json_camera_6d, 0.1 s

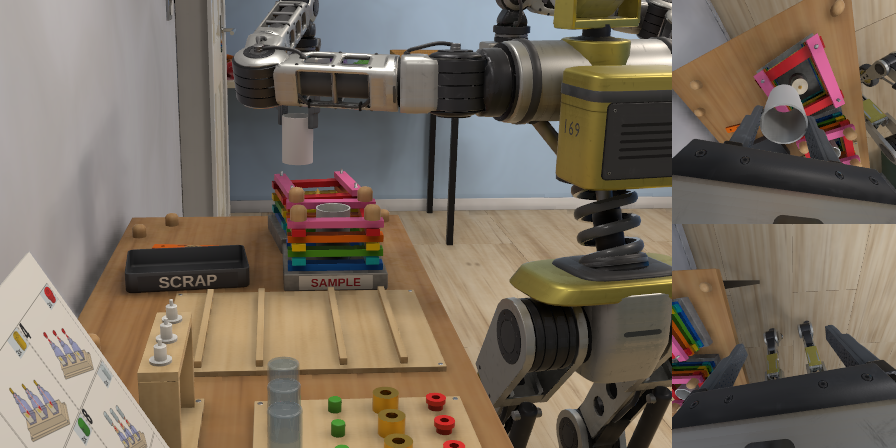R 333 -232 1768, -1 96 28, 97 -6 24, 110. L -71 -195 1701, -2 96 28, 85 16 -50, 57. Base. Camera 509, 1 -96 -28
{"right": {"position": [0.333, -0.232, 1.768], "rotation": [-0.249, -0.271, 0.930, 0.969, -0.061, 0.241], "gripper": 0.110}, "left": {"position": [-0.071, -0.195, 1.701], "rotation": [0.528, -0.226, 0.819, 0.849, 0.162, -0.503], "gripper": 0.057}, "base": [0.000, 0.000, 0.000]}

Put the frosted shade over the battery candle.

{"right": {"position": [0.333, -0.232, 1.768], "rotation": [-0.249, -0.271, 0.930, 0.969, -0.061, 0.241], "gripper": 0.110}, "left": {"position": [-0.040, -0.186, 1.699], "rotation": [0.535, -0.227, 0.814, 0.845, 0.152, -0.513], "gripper": 0.054}, "base": [0.000, 0.000, 0.000]}
